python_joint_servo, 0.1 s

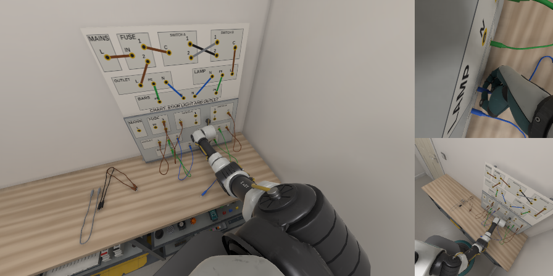R joints 33 21 54 18 -67 120, 591 -442 63, 67 38 -64, -30 -65 -70, 0, tips 14 37 105, 19 56 109, 7 45 63, -11 44 55, -22 42 51. Torso joints 462. Base. Head -41 43. Camera 52 -59 750, 55 -48 -68, -66 -75 0
arm.servo_j([0.575, 0.374, 0.940, 0.305, -1.176, 2.091])
arm.gripper.move(0.000)
arm.move_thumb(0.014, 0.037, 0.105)
arm.move_index(0.019, 0.056, 0.109)
arm.move_middle(0.007, 0.045, 0.063)
arm.move_ring(-0.011, 0.044, 0.055)
arm.move_little(-0.022, 0.042, 0.051)
torso.move(0.462)
base.move(0.000, 0.000, 0.000)
head.move(-0.716, 0.747)

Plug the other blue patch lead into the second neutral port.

arm.servo_j([0.580, 0.375, 0.937, 0.305, -1.167, 2.087])
arm.move_thumb(0.019, 0.055, 0.094)
arm.move_index(0.023, 0.037, 0.095)
arm.move_ring(-0.010, 0.043, 0.056)
arm.move_little(-0.022, 0.041, 0.051)
head.move(-0.718, 0.747)
